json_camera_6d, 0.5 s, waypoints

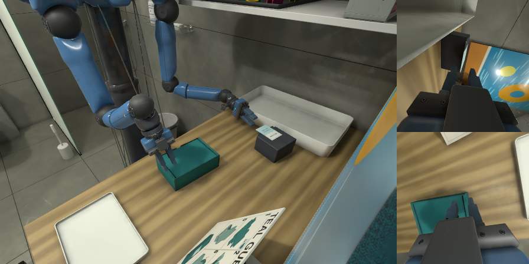R -103 113 717, 31 85 42, -80 48 -37, 26. L 266 -57 1003, 52 63 -57, 7 -70 -71, 30. Base. Camera 668, 0 -79 -62
{"right": {"position": [-0.103, 0.113, 0.717], "rotation": [0.515, 0.216, -0.829, -0.798, 0.475, -0.372], "gripper": 0.026}, "left": {"position": [0.266, -0.057, 1.003], "rotation": [0.849, -0.329, 0.414, 0.073, -0.703, -0.708], "gripper": 0.030}, "base": [0.000, 0.000, 0.000]}

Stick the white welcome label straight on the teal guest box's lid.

{"right": {"position": [-0.103, 0.113, 0.717], "rotation": [0.515, 0.216, -0.829, -0.798, 0.475, -0.372], "gripper": 0.026}, "left": {"position": [0.301, -0.022, 0.970], "rotation": [0.857, -0.321, 0.403, 0.070, -0.703, -0.708], "gripper": 0.024}, "base": [0.000, 0.000, 0.000]}
